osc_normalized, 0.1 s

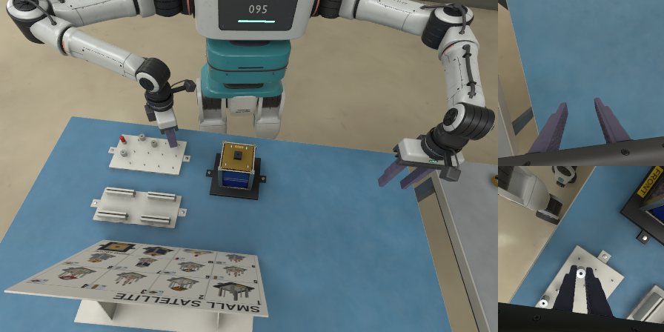R 316 -265 903, 0 0 -100, 97 25 0, 17. L 558 349 989, 0 0 -100, -20 -98 0, 52. Base. Camera 834 -138 1603, -50 13 -86, 12 99 8

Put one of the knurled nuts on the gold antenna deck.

[0.055, 0.067, 0.072, 0.003, 0.000, 0.227, 1.00, 0.000, 0.000, 0.000, 0.000, 0.000, 0.000, 0.19, 0.000, 0.000, 0.000]
